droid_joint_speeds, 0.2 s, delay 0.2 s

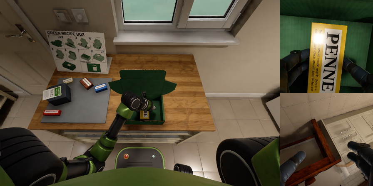R joints -3 -53 105 21 -98 106, -128 -236 705, -76 -35 -55, 17 -92 36, 79, tips 0 -49 145, 12 48 146, -12 47 147. L joints -34 -6 122 27 -85 123, 395 -31 873, 21 0 -98, -2 -100 0, 52, tips 0 34 145, 12 -35 147, -12 -35 147. Torso joints 608. Base. Head 0 60. Camera 97 0 1597, 50 0 -87, 0 -100 0

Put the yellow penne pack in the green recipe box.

[0.00, 0.00, 0.00, 0.00, 0.00, 0.00, 0.37, 0.000, 0.000, 0.000, 0.000, 0.000, 0.000, 0.000, 0.000, 0.000, 0.00, -0.02, -0.03, 0.00, 0.04, -0.02, 0.71, 0.000, 0.000, 0.000, 0.000, 0.000, 0.000, 0.000, 0.000, 0.000, 0.000, 0.000, 0.000, 0.00, 0.00, 0.00]
